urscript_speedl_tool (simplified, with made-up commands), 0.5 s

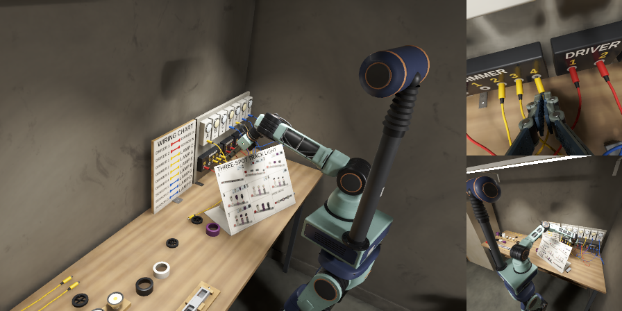R 78 934 1698, -51 82 25, 45 1 89, 3. Base. Camera 1036, 5 48 88, 99 -10 0

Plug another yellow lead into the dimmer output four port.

speedl(in_tool([0.007, 0.000, 0.003, 0.00, 0.00, 0.00]), a=5)
rq_move(255)
set_base([0.000, 0.000, 0.000])
